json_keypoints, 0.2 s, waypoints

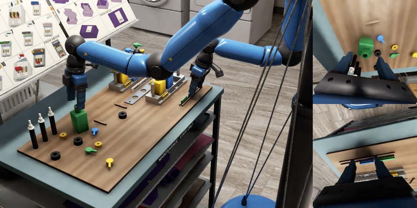R 394 -62 58, 25 3 -97, -10 100 0, 53. L 626 408 144, 4 14 -99, -96 28 0, 70. Base. Camera -419 1220 941, 53 -66 -54, -79 -61 -3
{"right": {"points": [364.7, -64.9, 173.9, 397.8, -98.0, 57.5, 390.9, -25.3, 57.8]}, "left": {"points": [621.1, 391.5, 262.7, 582.5, 421.2, 144.1, 669.4, 395.8, 144.0]}, "base": [0.0, 0.0, 0.000]}

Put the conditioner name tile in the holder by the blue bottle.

{"right": {"points": [364.8, -64.6, 173.9, 397.9, -98.0, 57.6, 390.8, -25.3, 57.6]}, "left": {"points": [622.5, 391.5, 262.7, 583.8, 421.0, 144.1, 670.7, 395.7, 144.0]}, "base": [-0.1, 0.3, 0.000]}
